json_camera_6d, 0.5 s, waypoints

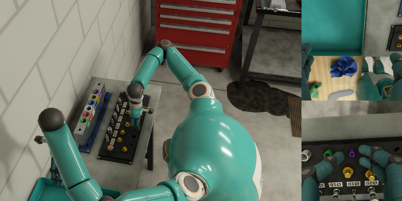R -67 116 1600, 1 68 73, -19 72 -67, 24, tips 0 -21 146, 12 20 146, -12 20 146. L -286 213 1116, 0 67 74, 24 -72 65, 126, tips 0 75 145, 12 -74 147, -12 -74 147. Base. Camera 1305, -1 -67 -74
{"right": {"position": [-0.067, 0.116, 1.600], "rotation": [0.981, 0.134, -0.139, -0.193, 0.720, -0.667], "gripper": 0.024, "thumb": [0.000, -0.021, 0.146], "index": [0.012, 0.020, 0.146], "middle": [-0.012, 0.020, 0.146]}, "left": {"position": [-0.286, 0.213, 1.116], "rotation": [-0.970, -0.179, 0.167, 0.245, -0.723, 0.647], "gripper": 0.126, "thumb": [0.000, 0.075, 0.145], "index": [0.012, -0.074, 0.147], "middle": [-0.012, -0.074, 0.147]}, "base": [0.000, 0.000, 0.000]}

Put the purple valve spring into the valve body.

{"right": {"position": [-0.067, 0.129, 1.616], "rotation": [0.981, 0.138, -0.134, -0.193, 0.717, -0.670], "gripper": 0.024, "thumb": [0.000, -0.021, 0.146], "index": [0.012, 0.020, 0.146], "middle": [-0.012, 0.020, 0.146]}, "left": {"position": [-0.286, 0.213, 1.116], "rotation": [-0.970, -0.179, 0.167, 0.244, -0.723, 0.647], "gripper": 0.126, "thumb": [0.000, 0.075, 0.145], "index": [0.012, -0.074, 0.147], "middle": [-0.012, -0.074, 0.147]}, "base": [0.000, 0.000, 0.000]}
